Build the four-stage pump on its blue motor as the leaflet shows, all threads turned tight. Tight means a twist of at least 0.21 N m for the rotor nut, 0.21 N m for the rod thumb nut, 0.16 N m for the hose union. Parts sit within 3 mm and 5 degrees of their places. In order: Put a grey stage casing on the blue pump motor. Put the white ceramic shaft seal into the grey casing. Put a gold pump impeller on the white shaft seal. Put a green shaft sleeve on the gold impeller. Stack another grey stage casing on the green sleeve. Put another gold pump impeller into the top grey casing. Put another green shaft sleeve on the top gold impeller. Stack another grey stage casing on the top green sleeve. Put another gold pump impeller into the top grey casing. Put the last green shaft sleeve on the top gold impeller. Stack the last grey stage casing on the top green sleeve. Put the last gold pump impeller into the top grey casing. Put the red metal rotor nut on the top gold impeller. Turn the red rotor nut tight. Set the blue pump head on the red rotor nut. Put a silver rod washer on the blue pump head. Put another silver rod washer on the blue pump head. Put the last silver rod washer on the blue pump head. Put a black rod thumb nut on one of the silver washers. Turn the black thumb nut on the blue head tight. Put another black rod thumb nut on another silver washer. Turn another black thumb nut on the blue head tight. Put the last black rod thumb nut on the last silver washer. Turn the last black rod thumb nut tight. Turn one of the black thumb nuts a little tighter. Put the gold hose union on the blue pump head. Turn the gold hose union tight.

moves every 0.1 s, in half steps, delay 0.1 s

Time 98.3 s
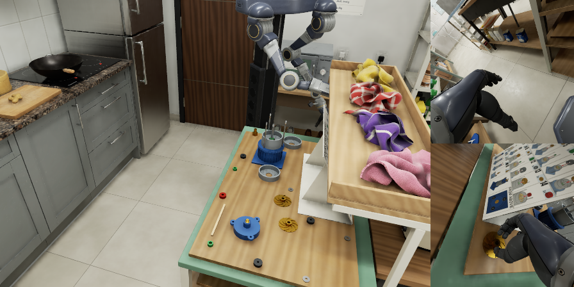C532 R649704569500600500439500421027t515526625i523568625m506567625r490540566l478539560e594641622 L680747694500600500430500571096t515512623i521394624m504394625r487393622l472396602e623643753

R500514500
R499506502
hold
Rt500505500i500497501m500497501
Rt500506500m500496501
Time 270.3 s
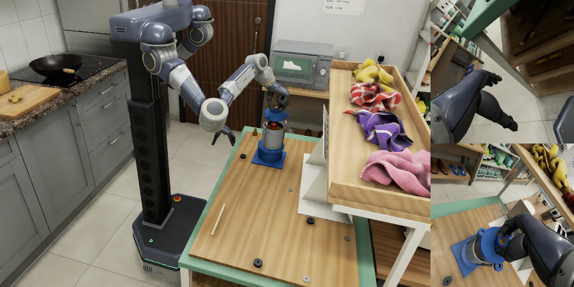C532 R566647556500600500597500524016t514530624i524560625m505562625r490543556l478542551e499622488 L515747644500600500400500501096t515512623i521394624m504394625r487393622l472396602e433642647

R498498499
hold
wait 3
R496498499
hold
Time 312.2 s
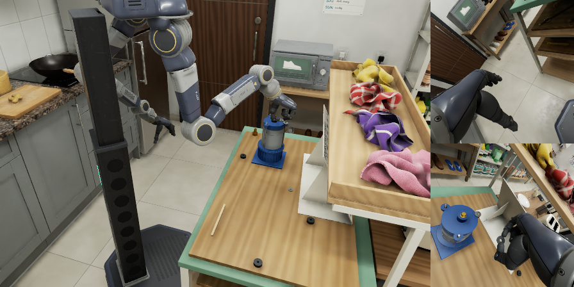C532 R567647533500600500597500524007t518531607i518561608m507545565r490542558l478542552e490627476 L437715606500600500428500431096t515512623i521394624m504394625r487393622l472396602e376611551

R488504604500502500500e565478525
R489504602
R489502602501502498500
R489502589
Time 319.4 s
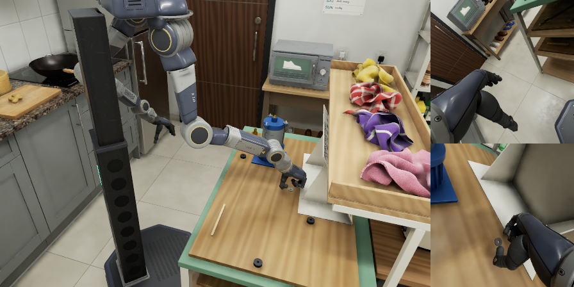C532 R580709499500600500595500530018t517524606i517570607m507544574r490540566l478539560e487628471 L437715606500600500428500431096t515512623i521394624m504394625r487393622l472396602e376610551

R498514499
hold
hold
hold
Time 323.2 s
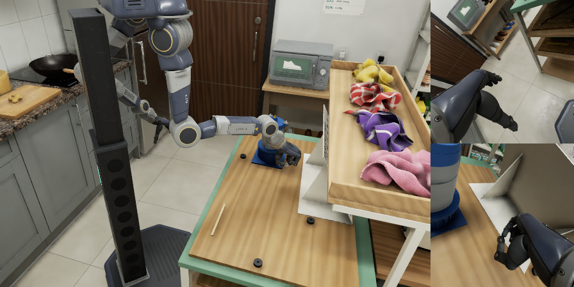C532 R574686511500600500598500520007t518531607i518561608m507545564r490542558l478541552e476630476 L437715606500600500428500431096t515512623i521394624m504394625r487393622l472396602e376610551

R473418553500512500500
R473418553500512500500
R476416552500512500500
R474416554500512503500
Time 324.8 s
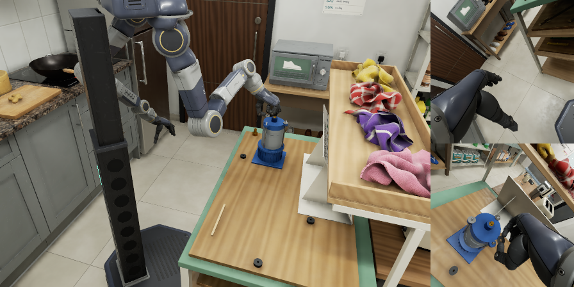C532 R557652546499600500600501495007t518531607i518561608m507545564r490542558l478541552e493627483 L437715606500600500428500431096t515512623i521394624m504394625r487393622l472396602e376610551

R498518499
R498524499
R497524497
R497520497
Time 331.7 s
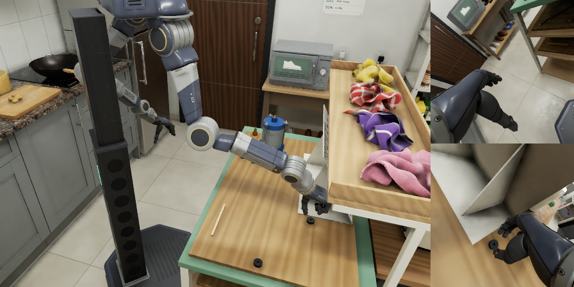C532 R589699454499600501598501521033t515523625i523571625m506570625r490540566l479539560e493623462 L437715606500600500428500431096t515512623i521394624m504394625r487393622l472396602e376610551

hold
R496500502
hold
hold
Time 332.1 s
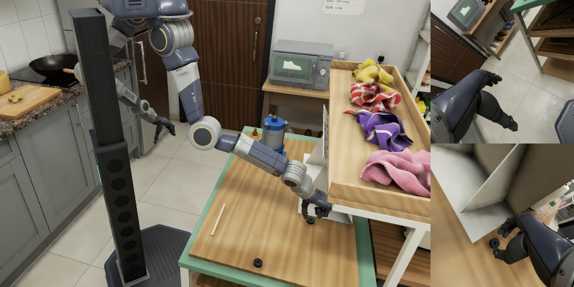C532 R589701454499600500598501521033t515523625i523571625m506570625r490540566l479539560e493623462 L437715606500600500428500431096t515512623i521394624m504394625r487393622l472396602e376610551

R497504500
R499510502500500497500
R499518502
R499524502
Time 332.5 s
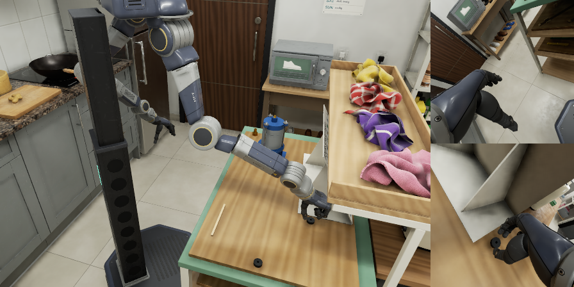C532 R589702454500600500598500521033t515523625i523571625m506570625r490540566l479539560e494623462 L437715606500600500428500431096t515512623i521394624m504394625r487393622l472396602e376610551

R499520502
R497514500
hold
hold
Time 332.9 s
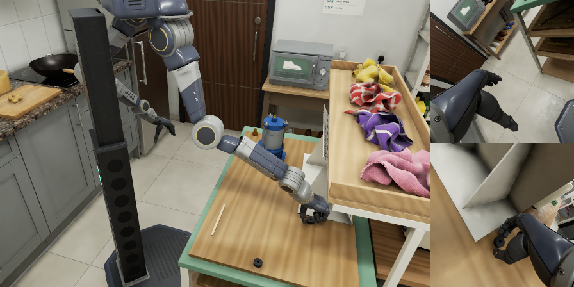C532 R588707454500600500598500521033t515523625i523571625m506570625r490540566l479539560e496622462 L437715606500600500428500431096t515512623i521394624m504394625r487393622l472396602e376610551

R497500500t500505500i500498500m500497500
Rt500506500i500496500m500495500
Rt500506499
Rt500507499i500496500m500495500
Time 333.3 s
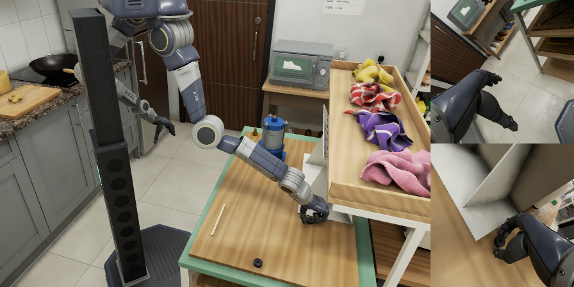C532 R588707454500600500598500521027t515526625i523568625m506567625r490540566l479539560e496622462 L437715606500600500428500431096t515512623i521394624m504394625r487393622l472396602e376610551

Rt500506499i500496500m500495500
Rt500499500i500496500m500501500
Ri500498500m500501500
Rt500505499i500499500m500497499r500500499l500500499
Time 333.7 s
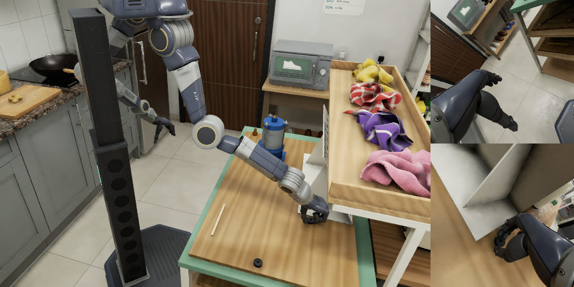C532 R588707454500600500598500521023t515528625i524565625m506565626r490540566l479539560e496622462 L437715606500600500428500431096t515512623i521394624m504394625r487393622l472396602e376610551

Rt501509498i500498499m500495498r500500497l501500497
Rt500506499i500500499m500497499
Rt500506498i500499499m500497499r500500497l501500497
Rt500506499r500500497l500500498
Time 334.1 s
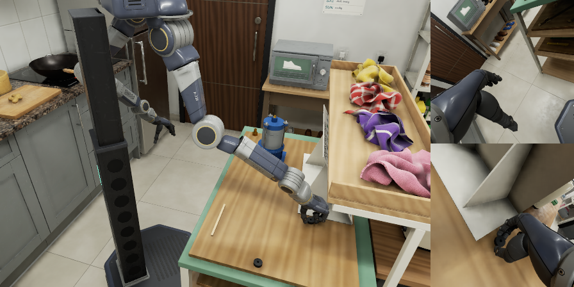C532 R588707454500600500598500521022t515528624i524565625m507565625r490540564l479539557e496622462 L437715606500600500428500431096t515512623i521394624m504394625r487393622l472396602e376610551

Ri499498500r500500497l500500498
Rr500500497l500501498
hold
Rt501507499r500501498l500501498
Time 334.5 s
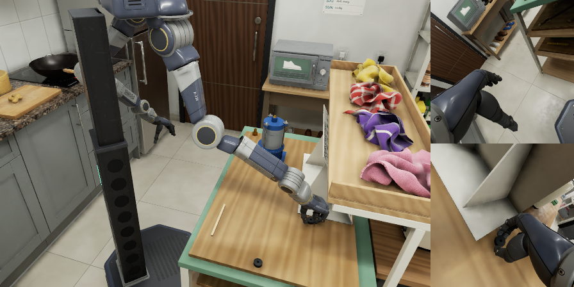C532 R588707454500600500598500521022t515528624i523565625m507565625r490540560l479540554e496622462 L437715606500600500428500431096t515512623i521394624m504394625r487393622l472396602e376610551

Rt501507498i500497499m500496499
R499498502r499501498l500501499
R499486502t501508498l500501499
R499472502m499495498r500501498l500501499
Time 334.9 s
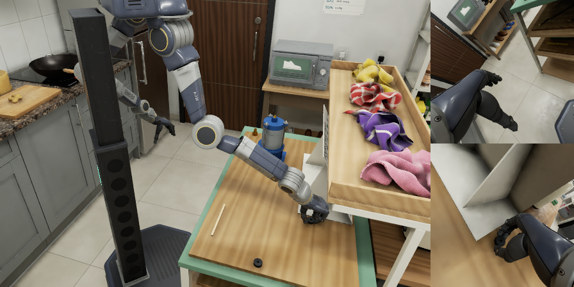C532 R588706454500600500598500522021t516529624i524565625m507565625r490541558l478541553e495623462 L437715606500600500428500431096t515512623i521394624m504394625r487393622l472396602e376610551

R492456516500494500500
R484444536500486500500
R475436557500476500500t500508498r500501499l500500499
R469434573500470500500e461514513
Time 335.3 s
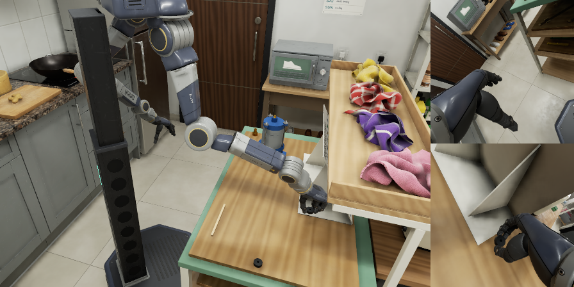C532 R586695462500600500595500532021t516529624i524565625m506564625r490542557l478542552e488626465 L437715606500600500428500431096t515512623i521394624m504394625r487393622l472396602e376610551

R467434579500468500500
R466434580502468501500
R467434582502466501500
R467434582500466500500
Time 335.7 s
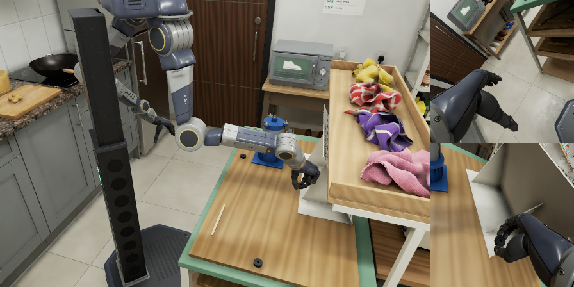C532 R578680479500600500584500554021t516529624i524565625m506564625r490543556l478542551e481628468 L437715606500600500428500431096t515512623i521394624m504394625r487393622l472396602e376610551

R467434582502468501500
R466434583502468501500
R466434583502466501500
R466436580502466501500
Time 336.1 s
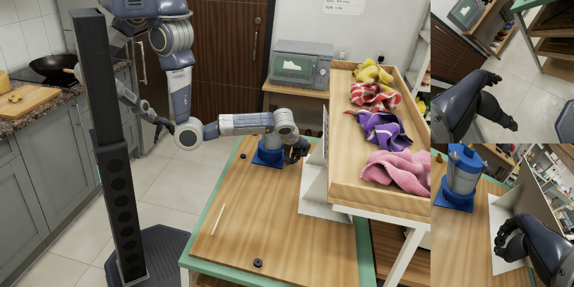C532 R572668495500600500571500571021t516529624i524565625m506564625r490543556l478542551e480628470 L437715606500600500428500431096t515512623i521394624m504394625r487393622l472396602e376610551

R469434580500468500500e522494489
R469434580500468500500e530492486
R473438584502466501500
R483442587502464501500
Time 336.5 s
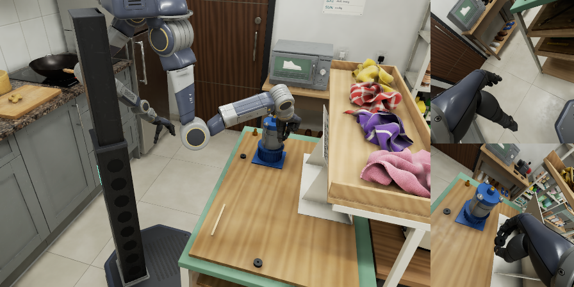C532 R565652516500600500548500588021t516529624i524565625m506564625r490543556l478542551e488627468 L437715606500600500428500431096t515512623i521394624m504394625r487393622l472396602e376611551

R501454591500464500500
R518468595500466500500
R538482596502466501500
R549492592503466500500
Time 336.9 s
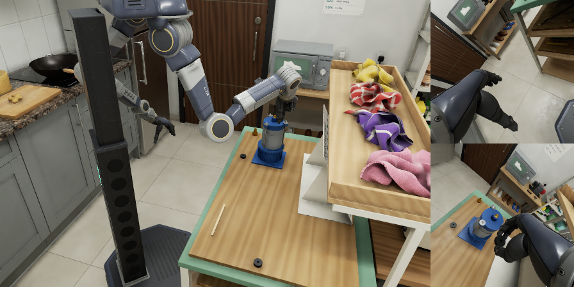C532 R569644536499600499522501597021t516529624i524565625m506564625r490543556l478542551e508618469 L437715606500600500428500431096t515512623i521394624m504394625r487393622l472396602e376610551

R549498579503472500500t499508498
R540500561501478498500
R524508537501486498500
R509514515
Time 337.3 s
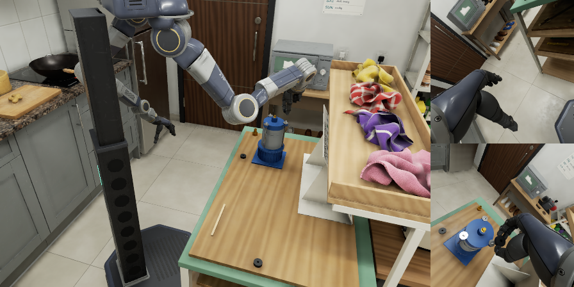C532 R578645550499600499505501600021t515529624i524565625m506565625r490543556l478542551e521609478 L437715607500600500428500431096t515512623i521394624m504394625r487393622l472396602e376610551

R502512501
R500504497
R500500497501500498500
hold
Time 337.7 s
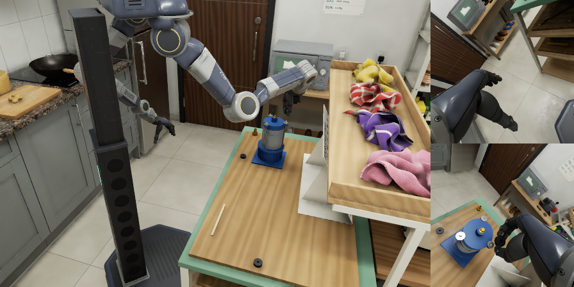C532 R578647551500600500504500600021t515529624i524565625m506565625r490543556l478542551e521609478 L437715606500600500428500431096t515512623i521394624m504394625r487393622l472396602e376610551

hold
R497508500
R496520499
R496528499
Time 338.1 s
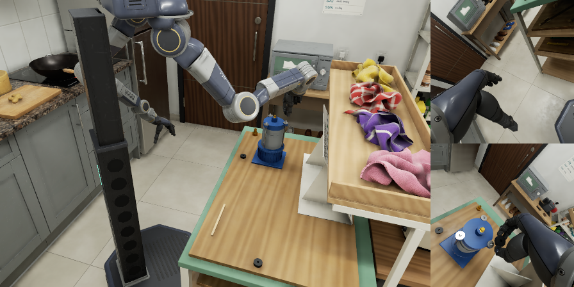C532 R578649551500600500504500600021t515529624i524565625m506565625r490543556l478542551e520610478 L437715606500600500428500431096t515512623i521394624m504394625r487393622l472396602e376610551

R497528500
R497524500
R497518500
R497516500
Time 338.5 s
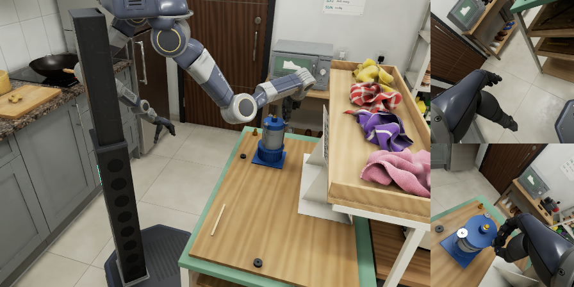C532 R578655551500600500504500600021t515529624i524565625m506565625r490543556l478542551e519611479 L437715606500600500428500431096t515512623i521394624m504394625r487393622l472396602e376610551

R497512500
R498506499
hold
hold
R497500500500522500500t501512497i499495499m500493498e489510488
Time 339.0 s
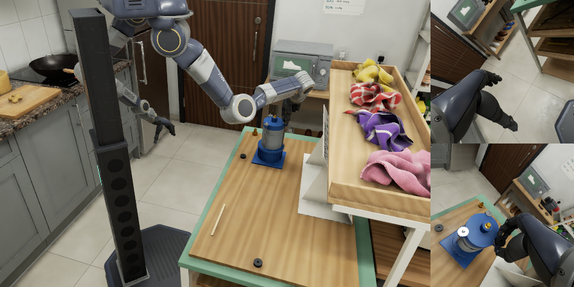C532 R578656551500600500504500600021t515529624i524565625m506564625r490543556l478542551e519611479 L437715606500600500428500431096t515512623i521394624m504394625r487393622l472396602e376610551

R497500500500546500500t501516495i499493498m500491497
R497500497500570500500
R498500499500590500500t502517495
R498500499500598500500
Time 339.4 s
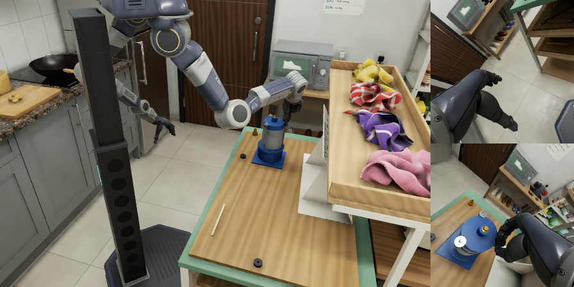C532 R578656551500600500544500590020t514530624i524564625m506564625r490543556l478542551e510618477 L437715606500600500428500431096t515512623i521394624m504394625r487393622l472396602e376610551

R498500499500600500500
R498500499500600500500
R498500499498600499500
R498500499497600500500
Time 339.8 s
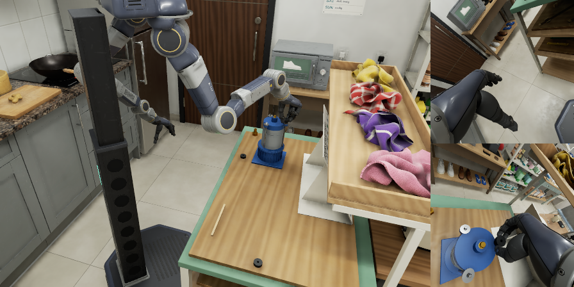C532 R578656551500600501593500536020t514530624i524564625m506564625r490543556l478542551e503622484 L437715607500600500428500430096t515512623i521394624m504394625r487393622l472396602e376611551

R500500497500602500500e527478558
R500500497500602500500
R500500497500600500500t502514496i499494499
R500500497500600500500t501513497i499495499m500492497
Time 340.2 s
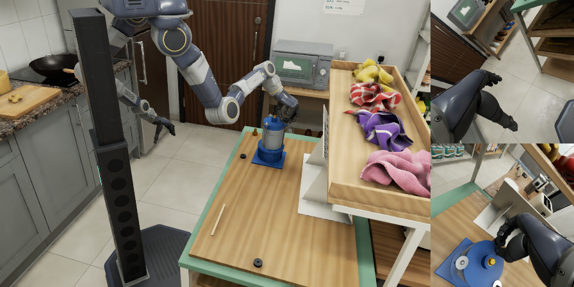C532 R578656551500600500592500462020t515529624i524564625m506564625r490543556l478542551e510616499 L437715607500600500428500431096t515512623i521394624m504394625r487393622l472396602e376610551

R500500497500596500500t501512497i499496499m500493497
R498500496500578500500
R498500496500552500500t501509498i499497500m500495499
R498500496500506500500t501503500i500499500m500498500
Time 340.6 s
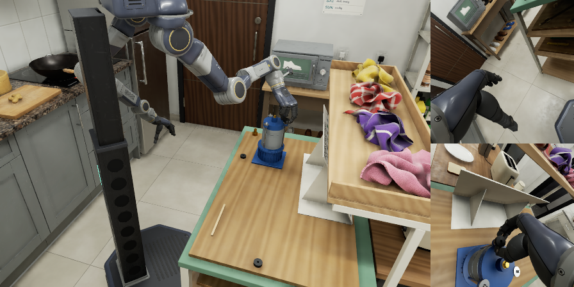C532 R578656551500600500551500414020t515529624i523564625m507564625r490543556l478542551e515606514 L437715607500600500428500431096t515512623i521394624m504394625r487393622l472396602e376610551

R498500496500460500500t500499500i500501500m500501500
R498500496500424500500t500498500i500502500m500502500e481552428
R500500497500402500500t499498500i500503500m500503500
R498500499500392500500
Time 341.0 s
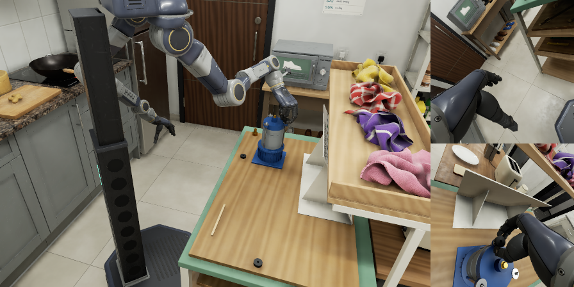C532 R578656551500600500571500430024t515526625i523565625m507565625r490543556l478542551e513612506 L437715607500600500428500431096t515512623i521394624m504394625r487393622l472396602e376610551

R498500499500390500500i500501500
R496500499502390501500m500501500r500499504l500500502e468530422
R497498500503392500500m500501500l500499503
R500496500501396498500i500501500e495504442
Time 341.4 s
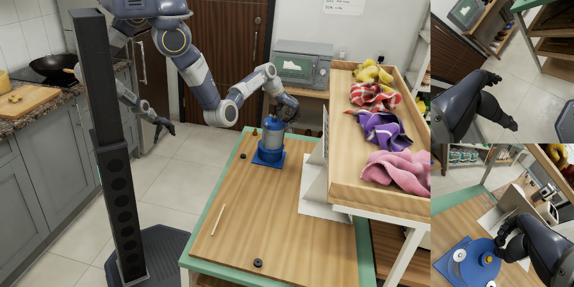C532 R578657551499600499599501515027t515525625i523567625m507567625r490542558l478541552e504622484 L437715606500600500428500431096t515512623i521394624m504394625r487393622l472396602e376610551

R498498499501400498500r500500502l500499502
R498498499503402500500r500500502l500500502
R500498500502402501500
R500498497502400501500r500500502l501500502
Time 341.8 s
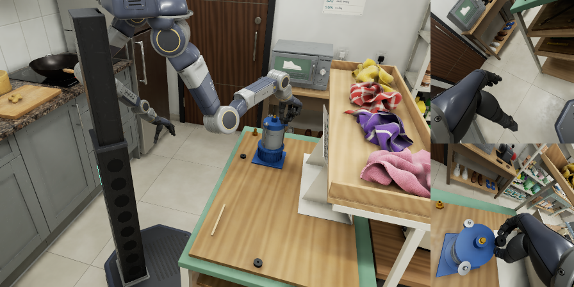C532 R578657551500600499562501579028t515525625i523568625m507568625r490542561l478540555e510618477 L437715606500600500428500431096t515512623i521394624m504394625r487393622l472396602e376611551

R500498497502398501500
R498496499502408501500t500506500i500495500m500494500r500498504l501498504
R499494502503426500500
Rt500506500i500495500m500497500l500499502
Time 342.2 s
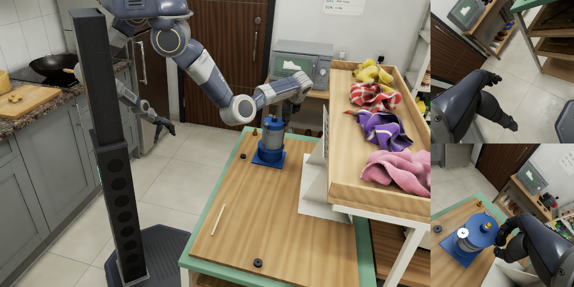C532 R578657551500600500495500600023t515528625i524566625m507566626r490540565l479539558e523607480 L437715606500600500428500431096t515512623i521394624m504394625r487393622l472396602e376610551

R496498499500514500500t500504499i500498500m500498499e494504488
R495500496499558502500t501511497i500496499m499496498r500501498l500501498
R497500497500586500500t502517495i499493498m499493497r500500497l501500497
R496498499500598500500t503518494i499492497m499491496l501501497
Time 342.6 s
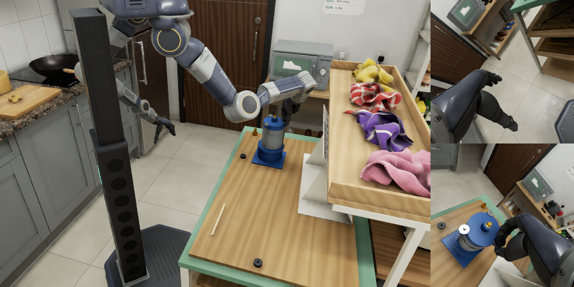C532 R578657551499600499514501599020t514530625i524565626m506565626r490540565l478539558e516613476 L437715606500600500428500431096t515512623i521394624m504394625r487393622l472396602e376610551

R497498500500600500500t504518494i498490497m500489496r500500497l501501497
R499498502501600498500r500500497
R499496502500598497500t504517495l500500498e457530537
R497498500498600499500m500491496r500500497l500500498
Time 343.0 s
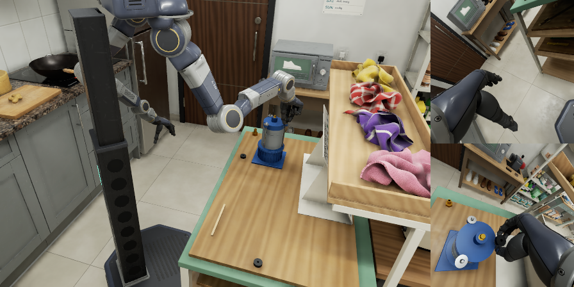C532 R578657551499600500578500563019t514530624i524565625m506564625r491540561l479540555e505621479 L437715606500600500428500431096t515512623i521394624m504394625r487393622l472396602e376610551

R497498500498604499500
R497498500498608499500r500501497l500501498
R500498500498610499500
R500498500498610499500
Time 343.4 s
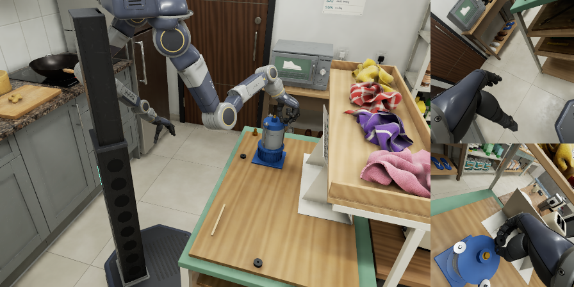C532 R578657551499600501599501489019t515530624i524565625m507563625r491540558l479541553e507619492 L437715606500600500428500431096t515512623i521394624m504394625r487393622l472396602e376610551

R500496500498608499500m499492497r499501499l500501499
R501496498498606499500
R500496497497588500500
R498496499499562502500t503515496i499494498m500494498r500501499
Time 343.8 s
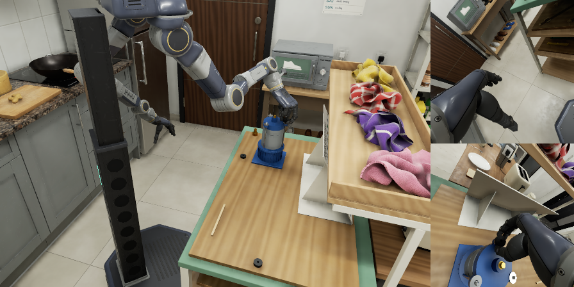C532 R578657551500600500563500422019t514529625i523564625m506563625r490541557l478542552e514608511 L437715607500600500428500431096t515512623i521394624m504394625r487393622l472396602e376611551

R500496497500512500500t501505499i500498499m500498499r501500500
R498496496500462500500t500499500i500501500m500501500
R498498496500424500500t500498500i500502500m500502500r500499501e481550428
R500498497500402500500t500497500i500503500m500503500
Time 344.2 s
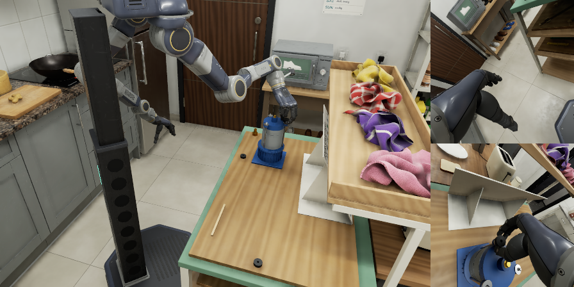C532 R578657551500600500565501424022t515528625i524565625m506564625r491541557l478542551e512612506 L437715607500600500428500431096t515512623i521394624m504394625r487393622l472396602e376610551

R498500499500394500500t500497500i500503500m500504500
R498500499500392500500
R497500497500392500500m500501500
R497498497501392498500r500500503l500498503e476518434
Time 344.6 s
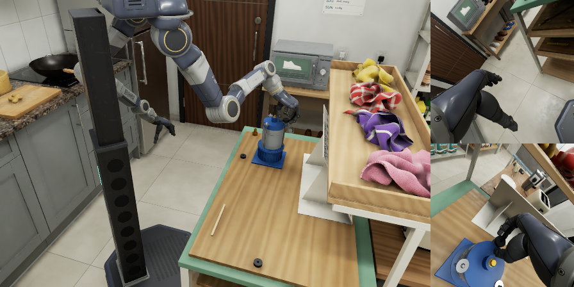C532 R578657551499600500600501495029t514525625i524569625m506568625r490541557l478542551e505621488 L437715606500600500428500431096t515512623i521394624m504394625r487393622l472396602e376610551

R498498499501396498500l500499503
R498500499502400501500t500501500l501497504e518490450
R498500499502402501500m500501500r499501504l501498503
R503500497502402501500l501498503
